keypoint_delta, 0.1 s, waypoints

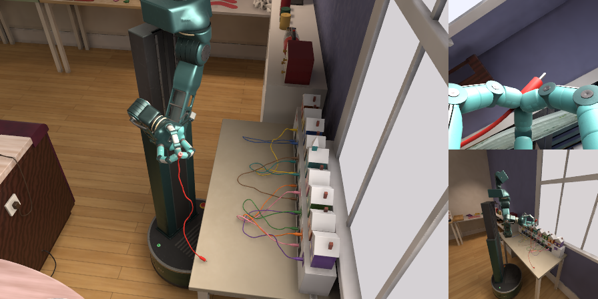R -115 703 739, 36 -10 -93, -82 -50 -27, 1, tips 0 -10 137, 5 3 134, -9 5 137. Base. Camera 1309, 1 67 74, 100 -2 0

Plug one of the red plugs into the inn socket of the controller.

R501500500496497499504502502t500510492i490494492m514492489 B500500500
